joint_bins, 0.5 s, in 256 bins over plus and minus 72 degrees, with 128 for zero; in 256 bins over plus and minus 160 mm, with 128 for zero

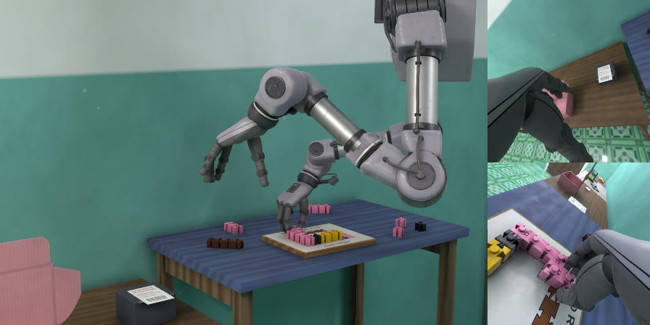R joints -16 24 97 54 -54 -53, 346 -326 37, 1 3 -100, 72 69 3, 23, tips 14 26 124, 22 65 125, 5 64 125, -12 43 56, -28 40 51. L joints -7 23 140 26 -91 2, 393 287 310, 2 2 -100, -95 32 -1, 96, tips 15 12 123, 26 -105 124, 5 -106 125, -16 -106 122, -40 -102 103. Torso joints 728. Base. Camera 114 1762 611, 18 -97 -18, -98 -18 -1

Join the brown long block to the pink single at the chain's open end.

134 129 136 128 112 127 94 129 124 129 129 134 128 128 134 128 128 125 135 128 126 134 128 128 128 128 128 128 255 128 128 128 128 128 128 128 128 128 128 128 128 128 128 128 128 128 128 128
